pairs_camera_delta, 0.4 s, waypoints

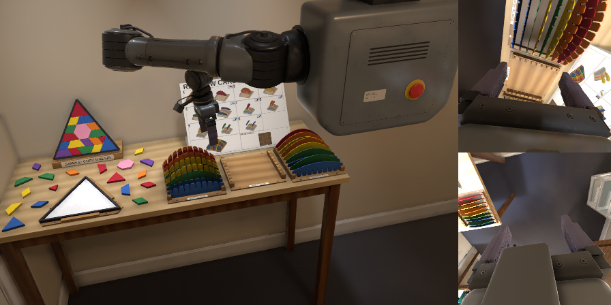R 647 -413 1424, 4 85 53, 97 -16 17, 94. L -68 -60 1340, 12 84 53, -34 -47 82, 94. Base. Camera 840, -4 -85 -53

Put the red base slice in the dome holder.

R: position x=+0 y=+0 z=+0 | L: position x=-11 y=-6 z=+1 rotation rx=+0.0 ry=+3.3 rz=+7.4 | base forward=+0 left=+0 turn_left=+0.0
